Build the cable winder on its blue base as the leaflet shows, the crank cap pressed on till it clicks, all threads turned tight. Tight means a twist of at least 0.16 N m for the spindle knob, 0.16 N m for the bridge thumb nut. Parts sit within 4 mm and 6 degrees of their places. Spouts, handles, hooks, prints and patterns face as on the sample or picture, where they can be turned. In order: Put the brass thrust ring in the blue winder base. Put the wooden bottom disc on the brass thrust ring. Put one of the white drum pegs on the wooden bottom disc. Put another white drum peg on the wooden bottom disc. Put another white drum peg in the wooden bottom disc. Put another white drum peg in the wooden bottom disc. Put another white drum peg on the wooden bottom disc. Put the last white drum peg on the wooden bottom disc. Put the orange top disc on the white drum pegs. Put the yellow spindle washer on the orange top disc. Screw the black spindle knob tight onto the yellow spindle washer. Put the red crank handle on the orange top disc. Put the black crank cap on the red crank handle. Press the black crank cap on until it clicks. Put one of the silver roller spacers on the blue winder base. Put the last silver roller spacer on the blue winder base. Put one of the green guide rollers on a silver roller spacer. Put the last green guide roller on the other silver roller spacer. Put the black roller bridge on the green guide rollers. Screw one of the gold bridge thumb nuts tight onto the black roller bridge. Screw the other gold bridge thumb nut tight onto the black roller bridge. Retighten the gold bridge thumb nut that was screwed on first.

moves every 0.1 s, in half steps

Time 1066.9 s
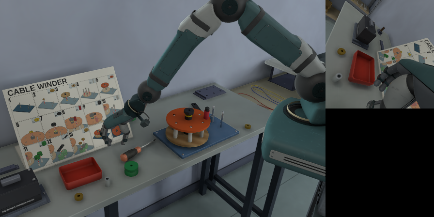C529 R463663473499599512400499498031t515524624i524570625m506570625e545539465

R471548401503476500500
R480554418503482500500
R485554439501486502500
R492548462501492502500
R496538480500496500500
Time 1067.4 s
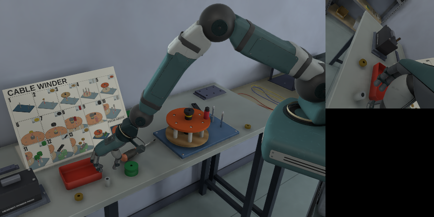C529 R458677457498599514401500485031t515524624i524570625m506570625e538550457

R499524490
R499512496
hold
hold
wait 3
R503500500
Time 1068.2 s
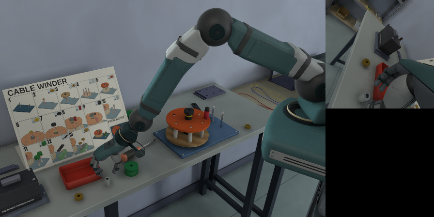C529 R458679456497599513401500485031t515524624i524570625m506570625e536553456

hold
R501500502
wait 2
R497510500
R493524501
R494540500
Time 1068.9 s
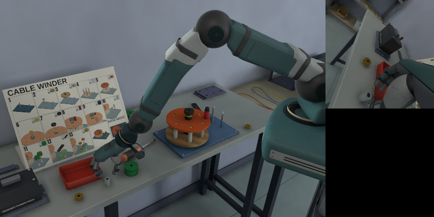C529 R458682456498599513401500485031t515524624i524570625m506570625e535555456

R497548500
R500538500
R500520500
hold
hold
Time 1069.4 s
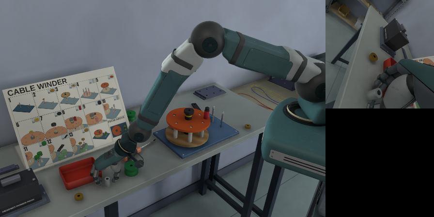C529 R457690456498599513401500485031t515524624i524570625m506570625e533562456

hold
Rt500506500i500496500m500495500
hold
Ri500496500m500495500
Rt500505500i500496500m500495500
Ri500496500m500495500
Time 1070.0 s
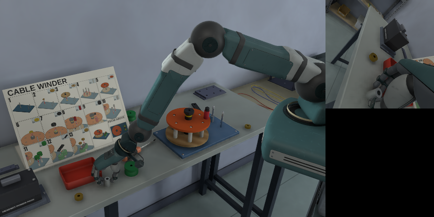C529 R457689456497599513401500485019t515530624i524565625m506564625e533562456

Rt500504500i500496500m500495500
Rt500504500i500495500m500495500
Rt500505500i500495500m500495500
Rt500499500i500501500m500495500
Rt501505498i500498499m500498499
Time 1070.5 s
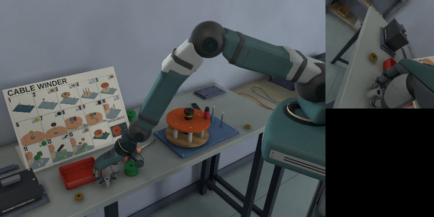C529 R457689456497599513401499485012t515532625i524561626m506557626e533562456

Rt501513496i499495498m500496497
Rt501516495i499493498m500496497
Rt501514496m500495497
Rt501512496
hold
